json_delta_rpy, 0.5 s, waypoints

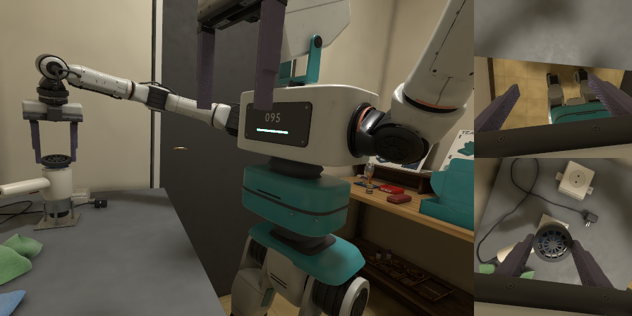R 551 -485 207, 0 -21 -98, -100 -1 0, 70. L 358 102 380, 0 0 -100, 0 -100 0, 128. Base. Camera 562 374 351, -63 -76 -16, -77 63 7

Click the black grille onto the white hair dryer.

{"right": {"position": {"x": 0.6, "y": -1.2, "z": -12.2}, "grip": 0.47}, "left": {"position": {"x": 0.4, "y": -0.2, "z": -0.2}}, "base": {"forward": 0.1, "left": -0.1, "turn_left": 0.0}}
